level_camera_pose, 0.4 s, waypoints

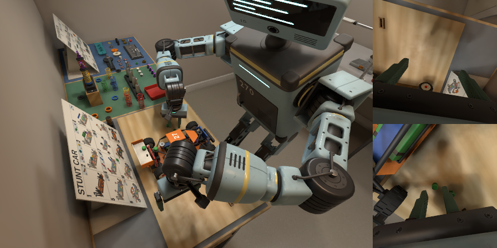R -30 686 629, 0 100 0, -100 0 4, 32. L 1 585 237, 0 100 0, -88 0 -48, 110. Base. Camera 742, 3 73 68, 100 -4 0
R493671407500600500400500504032 L500646309500600500412500452110 B500500500

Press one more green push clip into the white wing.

R493676407501600500400501504032
